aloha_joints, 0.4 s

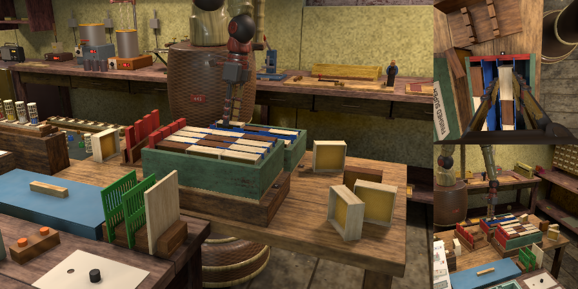R joints -30 16 46 101 -31 18 -21, 446 188 854, 10 -12 -99, -98 15 -12, 31. Torso joints 297. Base. Camera 1604 481 1211, -90 -26 -35, -27 96 -2
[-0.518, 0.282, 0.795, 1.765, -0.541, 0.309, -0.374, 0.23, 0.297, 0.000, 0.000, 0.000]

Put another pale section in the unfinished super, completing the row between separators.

[-0.519, 0.282, 0.805, 1.759, -0.553, 0.302, -0.361, 0.33, 0.297, 0.000, 0.000, 0.000]
